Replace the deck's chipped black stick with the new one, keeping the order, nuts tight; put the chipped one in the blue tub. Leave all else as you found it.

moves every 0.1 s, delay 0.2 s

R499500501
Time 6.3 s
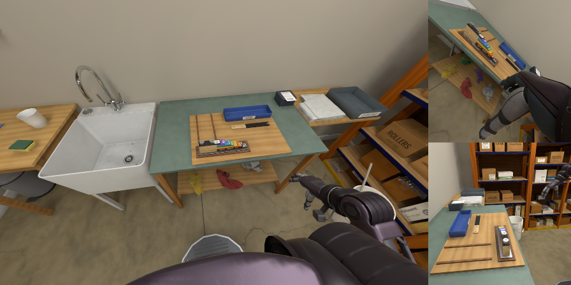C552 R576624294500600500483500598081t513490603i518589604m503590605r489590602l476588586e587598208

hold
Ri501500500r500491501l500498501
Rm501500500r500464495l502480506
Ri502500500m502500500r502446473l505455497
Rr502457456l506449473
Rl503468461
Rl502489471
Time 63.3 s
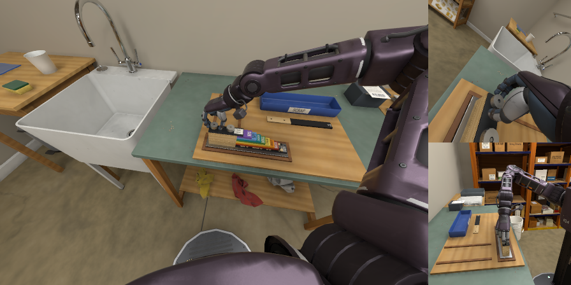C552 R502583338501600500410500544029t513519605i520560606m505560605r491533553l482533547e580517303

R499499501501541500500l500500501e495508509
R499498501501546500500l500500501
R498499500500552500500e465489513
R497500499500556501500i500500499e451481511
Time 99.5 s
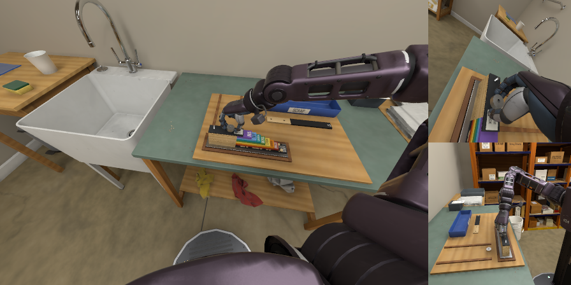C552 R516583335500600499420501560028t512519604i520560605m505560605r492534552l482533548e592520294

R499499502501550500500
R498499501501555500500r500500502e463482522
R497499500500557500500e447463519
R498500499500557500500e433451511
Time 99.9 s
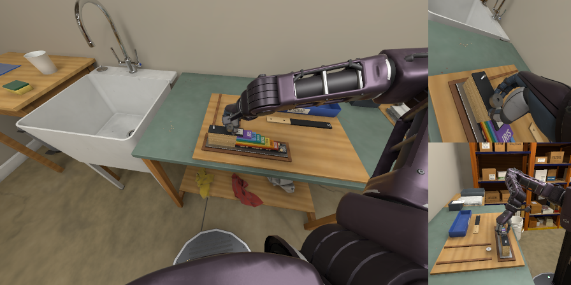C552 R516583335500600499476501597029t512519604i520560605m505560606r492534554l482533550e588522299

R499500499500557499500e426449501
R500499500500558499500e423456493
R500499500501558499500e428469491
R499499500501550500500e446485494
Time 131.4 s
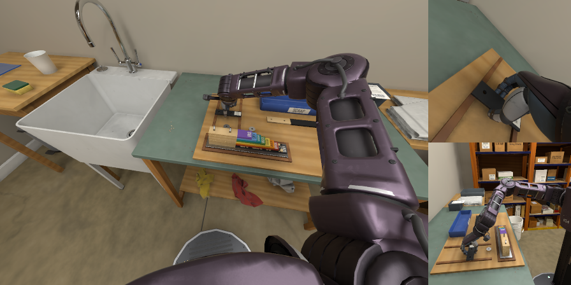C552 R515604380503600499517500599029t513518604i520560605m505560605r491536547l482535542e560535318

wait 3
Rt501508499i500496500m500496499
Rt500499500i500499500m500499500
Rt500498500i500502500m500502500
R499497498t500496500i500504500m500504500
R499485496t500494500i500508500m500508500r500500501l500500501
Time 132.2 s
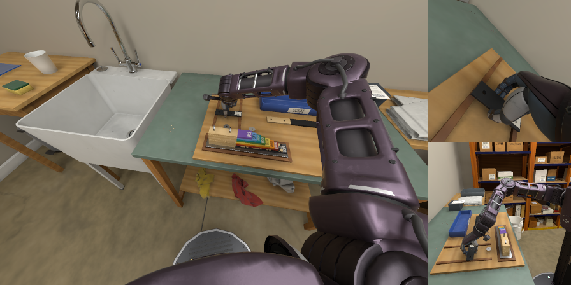C552 R515604380503600499517500599032t513516605i520560605m505560605r491536547l482535542e560535317

R499472492i500506500m500506500r500498505l500499502
R498467478t500497500r500499504l501498505
R497468463r500498504l500499503e517475487
R498470456500500501500r500500504e518474485
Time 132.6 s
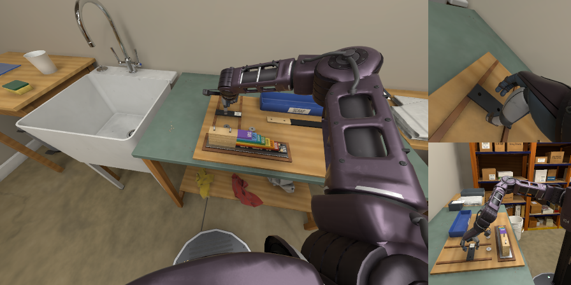C552 R515596378503600500517500599044t513511605i520567605m505568605r491534550l482534544e562532316

R497471453r500500504l500500501
R497473452500500501500e513474483
R497476450l500500501e509469481
R497485447499500501500l500500501e503468481
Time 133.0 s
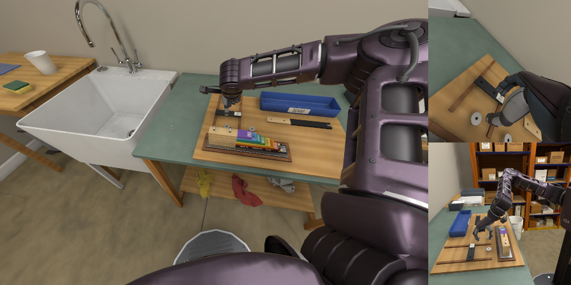C552 R514582357501600501517499599045t513511604i520568605m505568605r492534555l482533547e570519309

R497497449l500500501e501477486
R497513465l501500501
R498525482l501500501
R499525494l500500501
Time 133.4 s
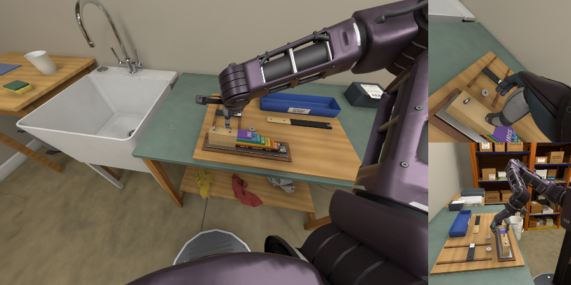C552 R513581338500600501517499599045t513511604i520568605m505568605r491534555l482533548e571510304

R499517498500500500500l500500501
Rl500500501
R499502498
R499500499
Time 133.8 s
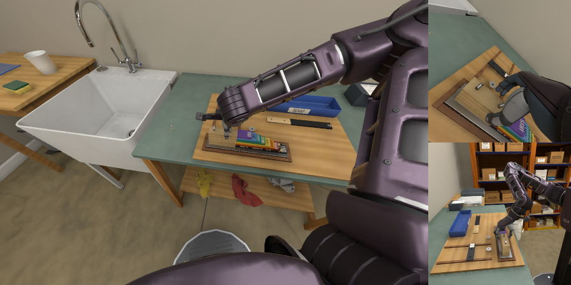C552 R513588336500600500517500599045t513511604i520568605m505568605r491534555l482533549e570513306

hold
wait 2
Rt500512500i500488500m500488500
hold
R499499500t500512500i499488500m500488500
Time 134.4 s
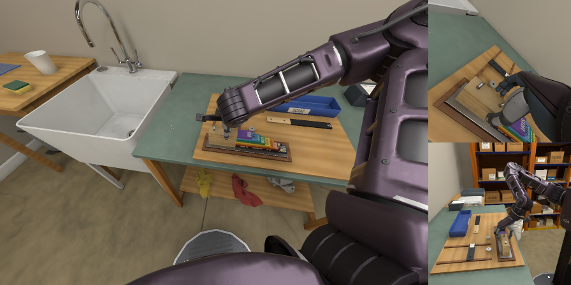C552 R513588336500600500517500599045t513511604i520568605m505568605r491534555l482533550e570514307

Rt500502499i499499499m500499499
Rt501509498i499497499m500498498r500500499l501500499
Rt502516496i499494498m500495497r500500497l501500498
Rt502518495i499492498m499493497
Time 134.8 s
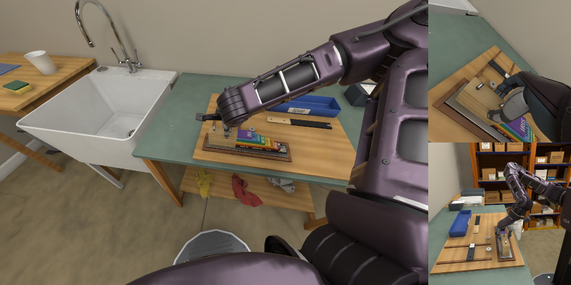C552 R513588337500600500517500599031t512516605i520559606m506559606r491534555l482533550e570514307

Ri499491498m499491498l500500498
Rt501517496r500500498l500500498
Rr500500498
R499495499i499491498r500500498l500500498
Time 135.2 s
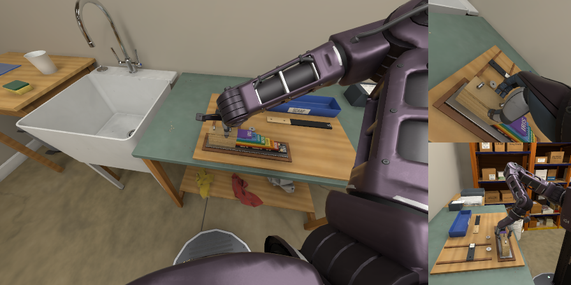C552 R513588337500600500517500599029t513518604i520560605m505560605r492534553l482533547e570514307

R499488499
R499481499r500500498l500501498
R499478499e503487490
R499482499
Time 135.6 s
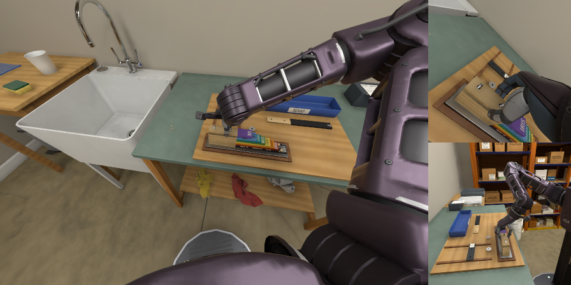C552 R513586337500600500517500599029t512518604i520559605m505559605r492534550l482533545e570513306

R499491499m500492497r500501498l500501499
hold
hold
hold
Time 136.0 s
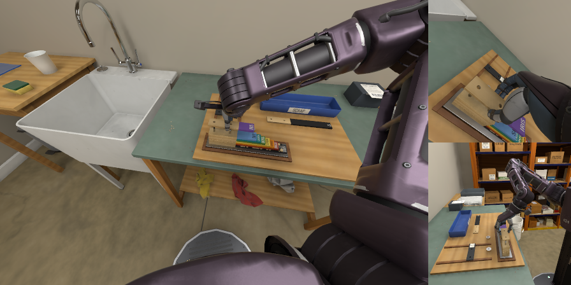C552 R513579337500600500517500599029t512518604i520559605m505559605r492534548l482535543e571509303

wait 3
R499500499
hold
hold
R500499515
R501499532
R502505545
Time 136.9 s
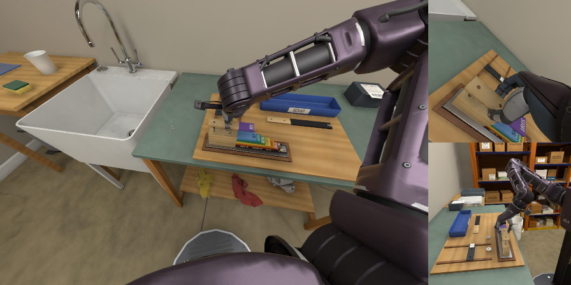C552 R513579337500600500517500599029t512518604i520559605m505559605r492535548l482535543e571509303

R502511550e491513512
R501518551e488518515
R501523550501499499500e490530519
R502526549
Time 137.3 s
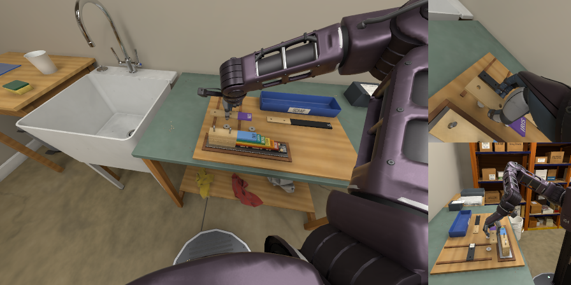C552 R514582357500600499517501599029t512518604i520559605m505559605r492535548l482535543e568515308

R502527546
R501527533
R500527519e493527510
R499520508e498522506
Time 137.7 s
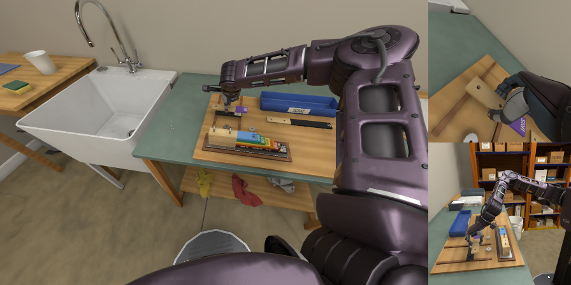C552 R515592375501600499516501599029t512518604i520559605m505559605r492535548l482535543e563525314

R500514502
R499506499
hold
hold
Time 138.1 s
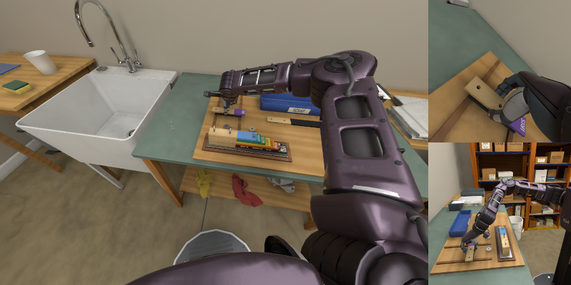C552 R515601380501600500516500599029t512518604i520559605m505559605r492535548l482535543e562534317

hold
Rt500513497i500494499m500494498r500501500
Rt500504499i500498499m500498499
Rt500499500i500501500m500501500r500499500
R500497499t500497500i500503500m500503500r500499500
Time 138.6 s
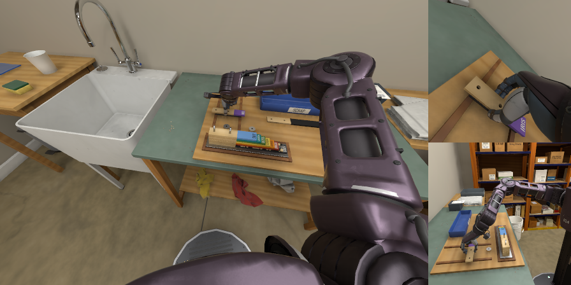C552 R515602380501600500516500599029t512518604i520559605m505559605r492535548l482535543e562534317

R500485497t500495500i500505500m500505500
R499472492t501493500i500508500m500508500r500499502l501498502
R499467476t501495500i500506500m500506500r500499505l500499502
R499469461t500498500m500503500r500500504l500499505e519476486
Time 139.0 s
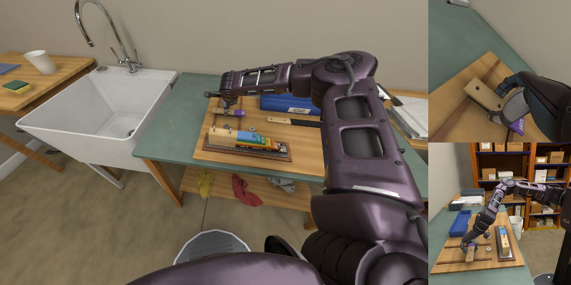C552 R515599380501600500516500599036t512514604i520563605m505563605r492534548l482535543e562533316

R500471452r500500503l500499504e520475484
R499474450499500500500r500500502l500500503e518478484
R498476449e514475483
R499480449499501500500r500500502l500500501e509471482
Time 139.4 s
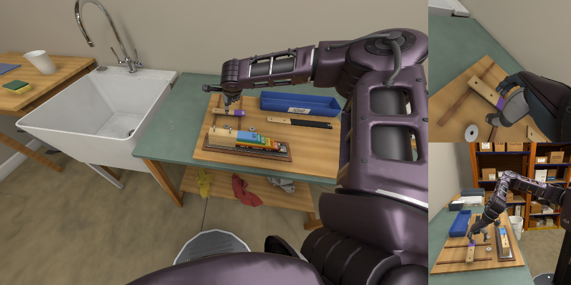C552 R515586366501600501516499599046t512510604i520568605m505568605r492534552l482533548e569523311

R499490447e504471482
R500503450r500500502l501499501e501481488
R500518468e498498499
R499529486e496510509
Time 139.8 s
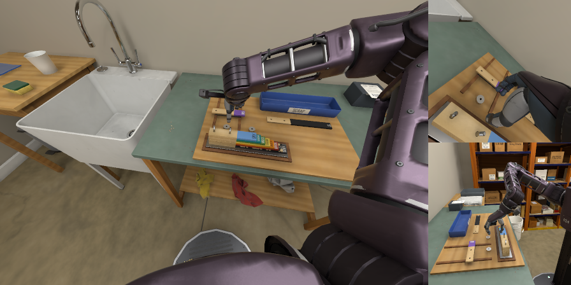C552 R515579345500600501517499599046t512510604i520568605m505568605r492534554l482533549e573512304

R499527496e495513510
R499518498e497509507
R499508498
hold
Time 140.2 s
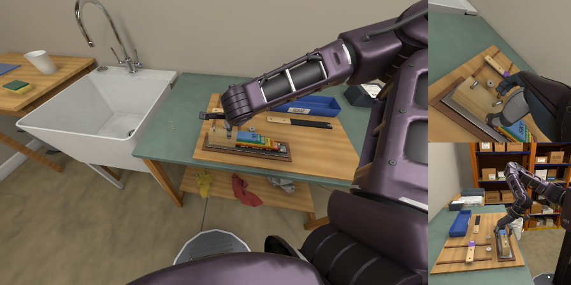C552 R515588336500600500517500599046t512510604i520568605m505568605r492533555l482533550e572514306

hold
Rt500512500i500488500m500488500
hold
Rt500512500i500488500m500487500
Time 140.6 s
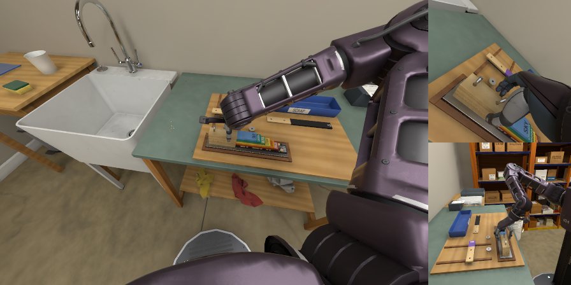C552 R515590336500600500517500599046t512510604i520568605m505568605r492533556l482533550e571515307

Rt501501500i499498500m500499500
Rt501507498i499497499m500497498r500500499
Rt502514496i499495498m500495497r500500497l500500498
Rt502518496i499493498m500493497
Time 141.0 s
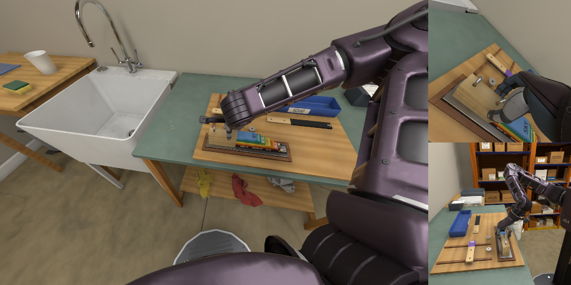C552 R515590336500600500517500599031t512516605i521559606m505559607r492533556l482533550e571515307

Rl501500498
Rt501517496i499491498m499491497r500500498l501500498
Rr500500498
Rr500500498l500500498
hold
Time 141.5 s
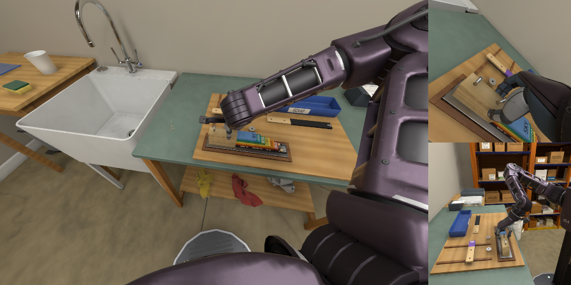C552 R515590336500600500517500599029t513518604i520560605m505559605r492533552l483533547e571515307

R499497500r500500498l500500498
R499491499
R499485499
R499482499r499501498l500501499
R499481499
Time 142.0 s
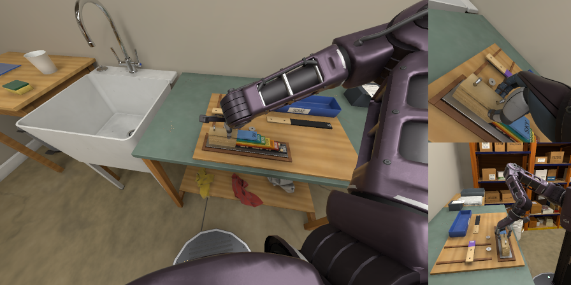C552 R515588336500600500517500599029t512518604i520559605m505559605r492533549l483533545e572513305

R499481500
R499486500
R499494499
Rt501516496r500501499l500501499
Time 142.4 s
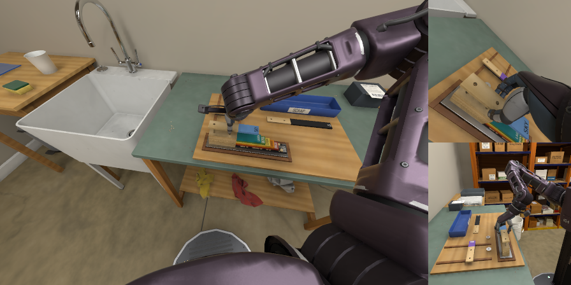C552 R515581336500600500517500599029t512518604i520560605m505559605r491534548l482534544e573511303

hold
hold
R499499515e499500501
R500499532e497503504
R500503545r500501500e494509509
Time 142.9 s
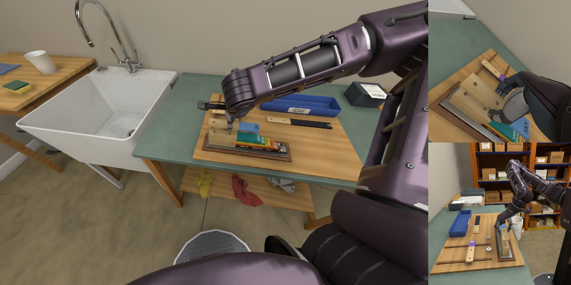C552 R515579336500600500517500599029t512518604i520559605m505559605r492535547l482535543e573510303

R499509550e490514513
R499516552e487518516
R499521551501499500500e487526519
R500524549e488531519
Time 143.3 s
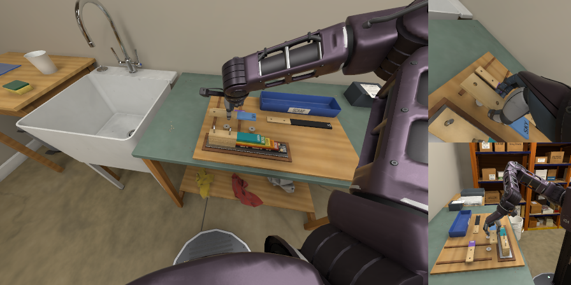C552 R515581353500600499517501599029t512518604i520559605m505559605r492535547l482535543e570513306

R500525546
R499526534
R499526521
R499521508
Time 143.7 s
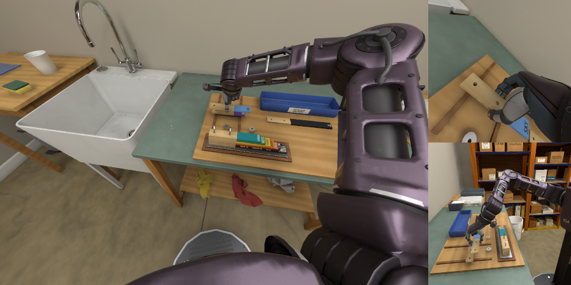C552 R515591374500600499516501599029t512518604i520559605m505559605r492536547l482535543e564525314

R499513501
R499506499
hold
hold
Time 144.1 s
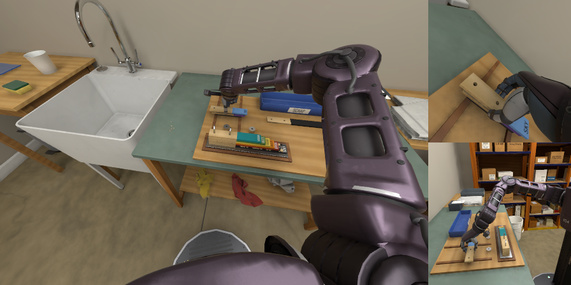C552 R515600380500600500516500599029t512518604i520559605m505559605r492536547l482535543e561531316

Rt500517496
hold
hold
R500499499
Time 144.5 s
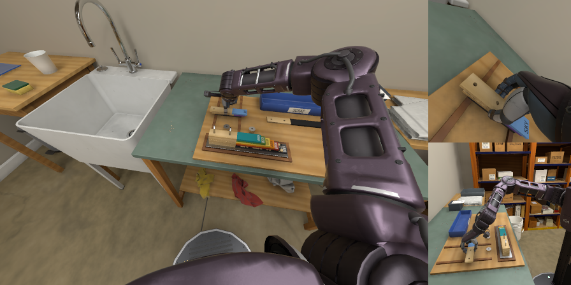C552 R515601380500600500516500599029t512518604i520559605m505559605r492536547l482535543e561532317

R500498499
hold
hold
hold
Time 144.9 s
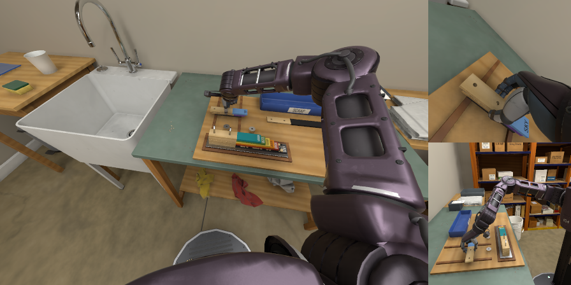C552 R515600380500600500516500599029t511518604i520559605m505560605r492536547l482535543e561532317

Rt501508499i499496499m500496499
Rt501500500i500499500m500499500
Rt500498500i500502500m500502500
R499497498t500497500i500505500m500504500
R499485496t500494500i500509500m500509500r500500501l500500501
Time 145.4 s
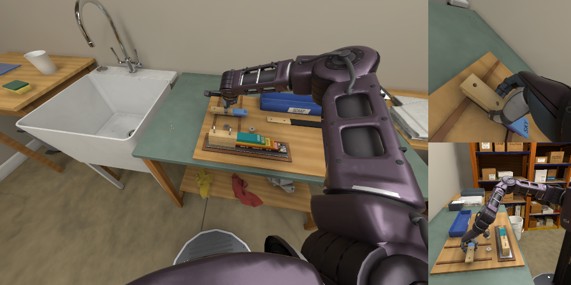C552 R515600380500600500516500599031t511516604i520560605m505560606r492536547l482535543e561532317

R500472491t501494500i500507500m500507500r500497503l500499504
R501468475t501497500r500499505
R501470459i500501500r500499503l500499502
R501473451r500500502l501499503
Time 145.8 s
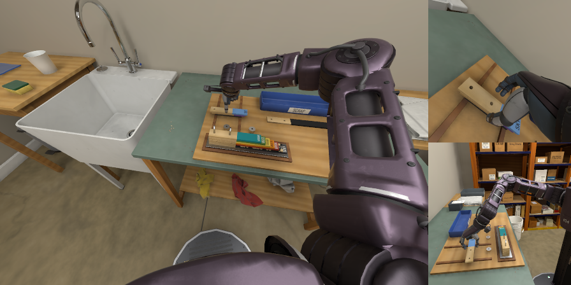C552 R516591375500600500516500599046t512510604i520568605m505568606r492534550l482534546e565526314

R501475448r500500502
R501478447e517479482
R502483446r500500502l500500502e511474480
R502495448499501500500r500500502e507478484
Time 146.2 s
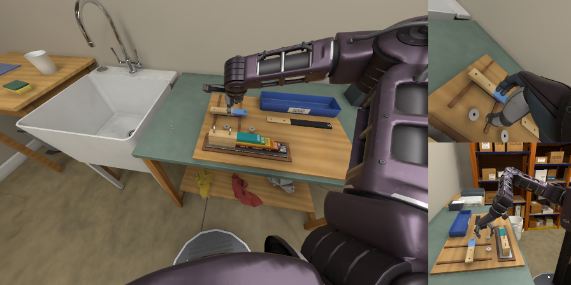C552 R516581357500600501516499599046t512510604i520568605m505569606r492534553l482533548e572520309

R501509453e501483489
R500524471r500500501e495497501
R500532488r500500501e493509509
R499528497
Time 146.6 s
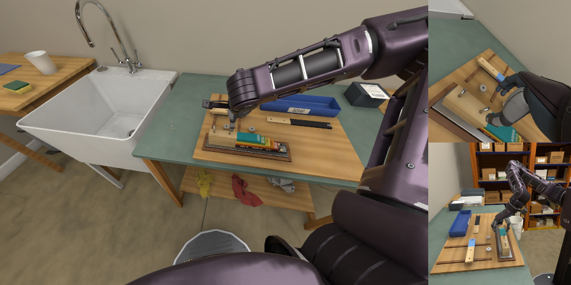C552 R517581337500600501517499599046t512510604i520568605m505569606r492534555l482533550e575511302

R499518499
R499507499
hold
hold
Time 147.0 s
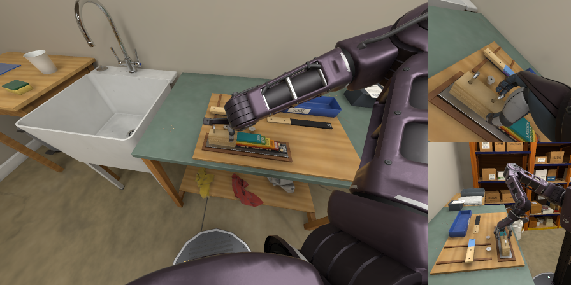C552 R517591336500600500517500599046t512510604i520568605m505569606r492534556l482533550e573515305

Rt500512500i500488500m500488500
R499500500
Rt500512500i500487500m500487500
Rt501502499i499498499m500499499
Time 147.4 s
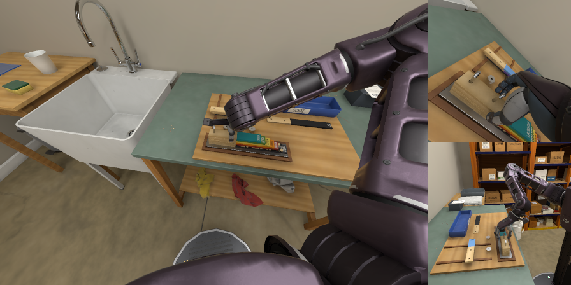C552 R517591336500600500517500599035t512516605i520562606m505563606r492534556l482533550e573515306

Rt501509498i499497499m500497498r500500498l500500499
Rt502516496i499494498m500495497l501500498
Rt502517496i499493498m500493497r500500497
Rt502518496i499490498m500491497l501500498
Rr500500498l501500498
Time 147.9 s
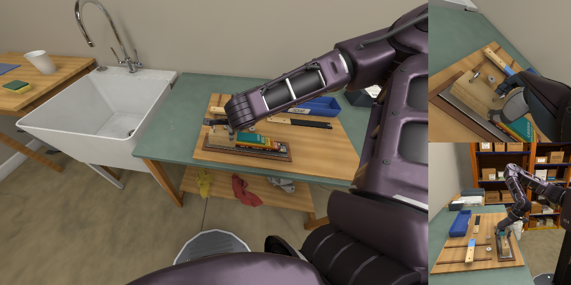C552 R517592336500600500517500599030t512518604i520560606m505560605r492534554l482533549e573515306

Rt501517496r500500498
R499498499r500500498l500500498
R499495499
R499494499r500500498l500500498
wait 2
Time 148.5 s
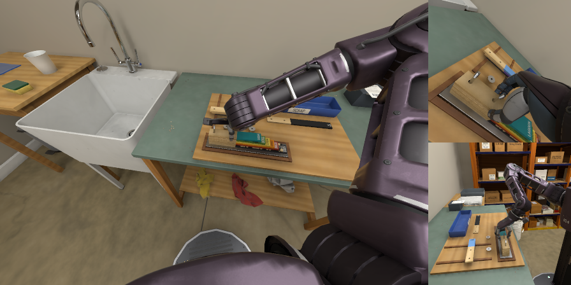C552 R517591336500600500517500599029t512518604i520559606m506559605r492533551l483533546e573515306

Rr500501498l500501499
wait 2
R500494499500501501500
R500488499r499501499l500501499
R500483499500501501500
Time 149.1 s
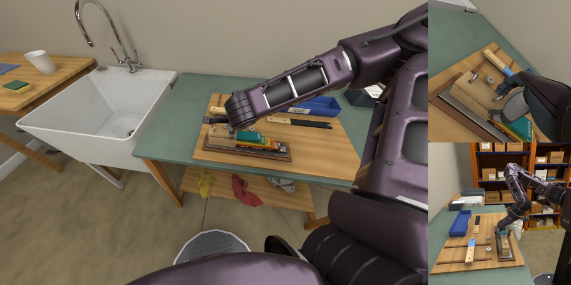C552 R517590336500600500517500599029t512518604i520559606m506559605r492534548l482534544e573514305

R499480500
R499481500
R499483499e502489492
R499490499
